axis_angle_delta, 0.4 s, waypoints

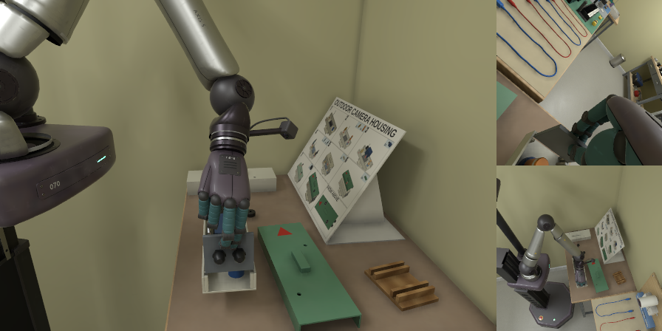R 409 18 149, -15 -7 -99, 30 -95 2, 1, tips 15 38 124, 23 54 126, 7 54 125, -10 43 56, -22 41 51. Base. Camera 532 -444 455, -18 92 -35, 98 19 0

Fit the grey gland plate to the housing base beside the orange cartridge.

position: 0.0 0.0 -0.7; gripper: 0.0; thumb: 0.3 1.6 -0.6; index: -0.2 -1.0 -0.4; middle: -0.1 -0.8 -0.4; ring: 0.0 0.0 0.0; little: 0.0 0.0 0.0
base: 0.0 0.0 0.0
